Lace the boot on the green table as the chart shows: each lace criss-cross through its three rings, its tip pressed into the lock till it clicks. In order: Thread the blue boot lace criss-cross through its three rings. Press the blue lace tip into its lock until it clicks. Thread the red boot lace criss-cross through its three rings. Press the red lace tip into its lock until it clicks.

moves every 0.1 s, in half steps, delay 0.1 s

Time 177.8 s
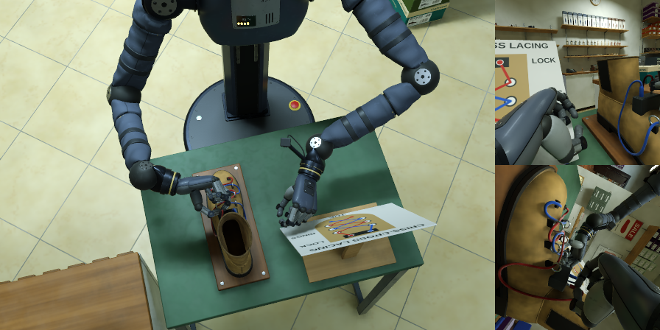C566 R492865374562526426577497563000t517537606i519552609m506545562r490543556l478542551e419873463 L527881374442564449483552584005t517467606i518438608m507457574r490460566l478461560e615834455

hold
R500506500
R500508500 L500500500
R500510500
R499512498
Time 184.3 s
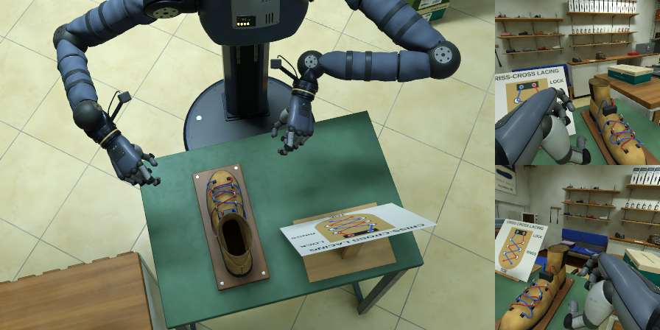C566 R451851395566573485524460412029t517516607i516578607m506544574r490540566l478539559e384850494 L524851414448573456477537590029t516484607i516423608m507457574r490460566l478461560e623817456

R496500501506502498500
hold
R501500502500500500500
hold
hold
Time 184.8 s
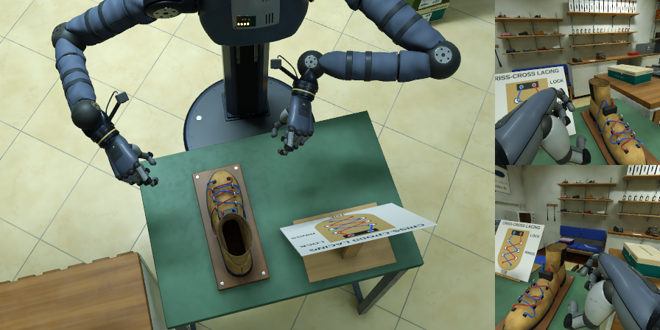C566 R450851395567573487523462410029t517516607i516578607m506544574r490540566l478539559e384850494 L524851414448573456477537590029t516484607i516423608m507457574r490460566l478461560e623817456

hold
hold
hold
hold
hold
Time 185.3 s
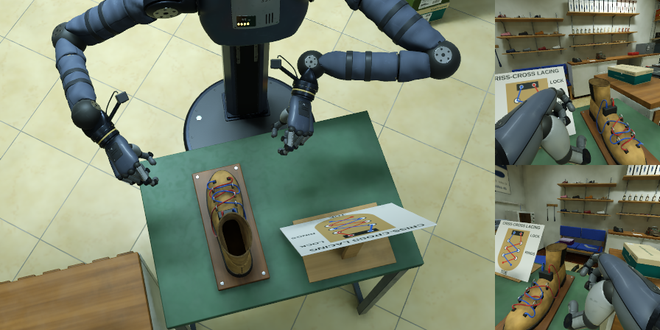C566 R450851395567573487523462410029t517516607i516578607m506544574r490540566l478539559e384850494 L524851414448573456477537590029t516484607i516423608m507457574r490460566l478461560e623817456

done
